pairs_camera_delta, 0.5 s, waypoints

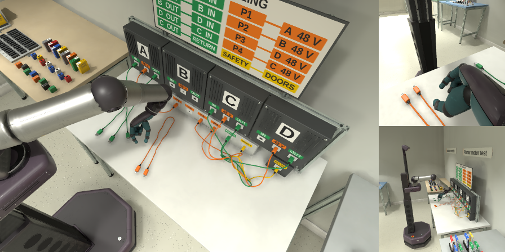R -216 64 996, 3 93 35, -99 6 -8, 14, tips 15 26 124, 15 68 126, 7 43 74, -10 40 66, -21 39 60. Base. Camera 1760, 3 -56 -83

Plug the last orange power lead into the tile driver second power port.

position x=-1 y=+82 z=-3 rotation rx=-0.8 ry=+16.6 rz=+23.8 grip=+1 thumb thumb_x=+1 thumb_y=+0 thumb_z=+0 index index_x=+0 index_y=+0 index_z=+0 middle middle_x=+0 middle_y=+0 middle_z=+0 ring ring_x=+0 ring_y=+0 ring_z=+0 little little_x=+0 little_y=+0 little_z=+0
